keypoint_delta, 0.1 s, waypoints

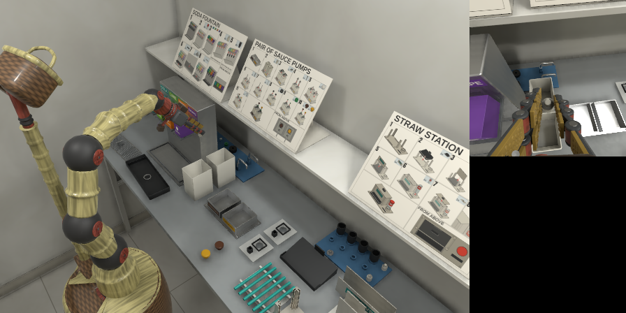R -168 1027 1364, 54 77 34, 54 -1 -84, 20. Base. Camera 1398, -1 65 76, 100 2 0

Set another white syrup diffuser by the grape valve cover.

R408490570494500505494500515 B500500500
